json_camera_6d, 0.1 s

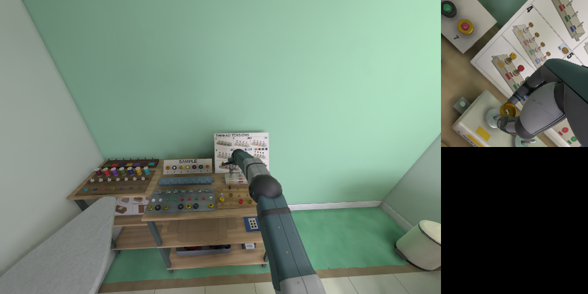R 72 165 1018, 0 85 52, -12 -52 85, 12, tips 15 26 124, 15 62 125, 7 45 62. Camera 764, 0 -85 -52
{"arm": {"position": [0.072, 0.165, 1.018], "rotation": [-0.993, 0.062, -0.104, -0.121, -0.521, 0.845], "gripper": 0.012, "thumb": [0.015, 0.026, 0.124], "index": [0.015, 0.062, 0.125], "middle": [0.007, 0.045, 0.062]}}

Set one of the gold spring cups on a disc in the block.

{"arm": {"position": [0.073, 0.177, 1.024], "rotation": [-0.993, 0.063, -0.103, -0.120, -0.521, 0.845], "gripper": 0.000, "thumb": [0.016, 0.035, 0.122], "index": [0.017, 0.053, 0.123], "middle": [0.007, 0.045, 0.062]}}
